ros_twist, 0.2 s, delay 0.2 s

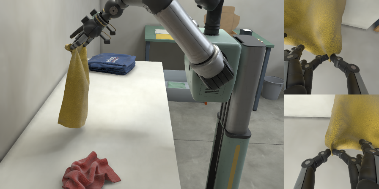R 631 -168 1287, 72 -2 -70, -6 99 -8, 0, tips 0 -10 144, 23 78 145, 0 8 145, -23 77 145. L 635 32 1291, 73 -1 -69, -7 99 -9, 1, tips 0 5 144, 23 -78 145, 0 -13 145, -23 -78 145. Base. Camera 344 1246 1625, -1 -91 -41, -100 -1 5

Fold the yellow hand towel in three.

right_twist: {linear: {x: 0.000, y: 0.000, z: 0.000}, angular: {x: 0.00, y: 0.00, z: 0.00}}
right_gripper: {position: 0.000}
right_thumb: {thumb_x: 0.000, thumb_y: 0.000, thumb_z: 0.000}
right_index: {index_x: 0.000, index_y: 0.000, index_z: 0.000}
right_middle: {middle_x: 0.000, middle_y: 0.000, middle_z: 0.000}
right_ring: {ring_x: 0.000, ring_y: 0.000, ring_z: 0.000}
left_twist: {linear: {x: 0.000, y: 0.000, z: 0.000}, angular: {x: 0.00, y: 0.00, z: 0.00}}
left_gripper: {position: 0.000}
left_thumb: {thumb_x: 0.000, thumb_y: 0.000, thumb_z: 0.000}
left_index: {index_x: 0.000, index_y: 0.000, index_z: 0.000}
left_middle: {middle_x: 0.000, middle_y: 0.000, middle_z: 0.000}
left_ring: {ring_x: 0.000, ring_y: 0.000, ring_z: 0.000}
cmd_vel: {linear: {x: 0.000, y: 0.000}, angular: {z: 0.00}}
